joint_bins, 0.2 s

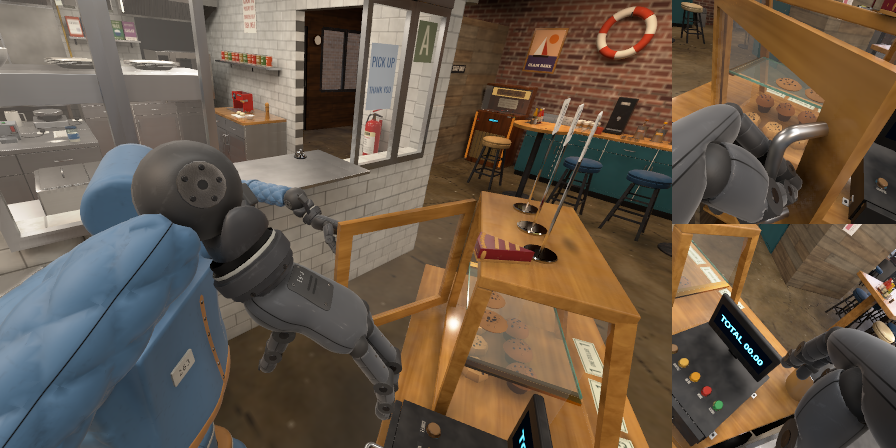R joints 138 46 -80 96 -83 105 -129, 430 -240 331, 0 0 -100, 100 0 0, 96, tips 17 -13 122, 29 106 123, 6 107 125, -18 107 121. L joints 103 102 -87 136 83 -43 80, 418 322 100, 28 -71 -65, -93 -37 1, 0, tips 16 -43 122, 24 -50 125, 6 -46 123, -14 -43 57. Torso joints 426. Camera 444 -460 620, -5 88 -47, 99 9 6

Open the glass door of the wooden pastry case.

128 128 128 128 128 128 128 255 128 128 128 128 128 128 128 128 128 128 128 128 135 151 124 113 173 123 69 0 128 128 128 128 128 128 128 128 128 128 128 128 128
